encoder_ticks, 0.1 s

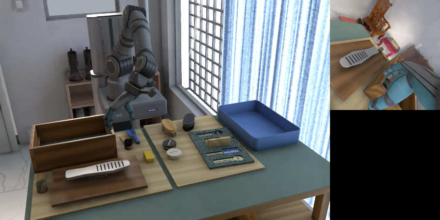R joints -32 25 -35 99 -27 60 97, 492 -84 145, -2 -1 -100, 10 -100 1, 68, tips 12 -1 105, 18 79 106, 4 80 105. Torso joints 509. Base. Camera 1516 -238 659, -87 27 -41, 31 95 -3
1687,2337,1649,3173,1742,2726,3157,68,12,-1,105,18,79,106,4,80,105,509,0,0,2048

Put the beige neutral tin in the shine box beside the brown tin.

1646,2431,1693,3075,1789,2786,3229,68,13,-1,105,18,79,106,4,79,105,509,0,0,2048
